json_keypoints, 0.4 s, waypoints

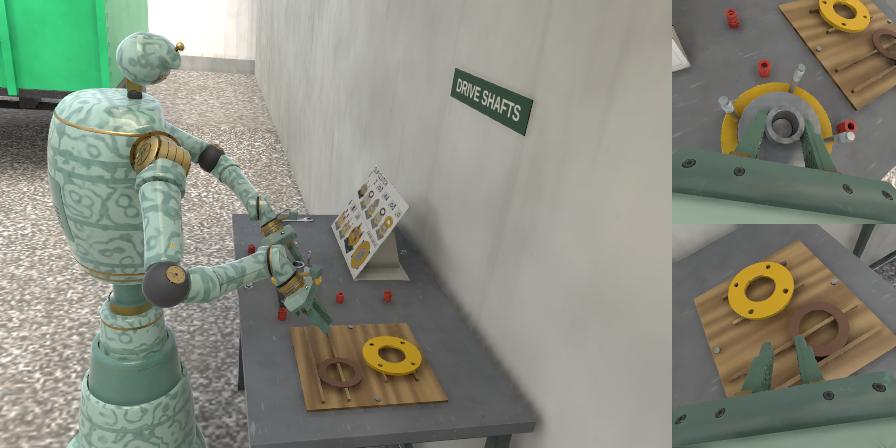R 361 -509 110, 54 -45 -71, -64 -77 1, 27. L 438 -198 97, 35 -61 -71, -87 -50 0, 41. Base. Camera -274 -1474 890, 50 77 -40, 85 -51 10
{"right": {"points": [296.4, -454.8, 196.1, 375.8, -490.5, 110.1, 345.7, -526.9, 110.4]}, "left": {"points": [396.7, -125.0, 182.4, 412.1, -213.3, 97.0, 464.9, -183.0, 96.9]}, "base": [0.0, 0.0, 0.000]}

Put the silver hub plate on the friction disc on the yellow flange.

{"right": {"points": [296.1, -454.4, 196.3, 375.5, -490.2, 110.5, 345.4, -526.6, 110.7]}, "left": {"points": [396.3, -125.0, 180.6, 407.5, -215.8, 95.3, 469.0, -180.6, 95.3]}}
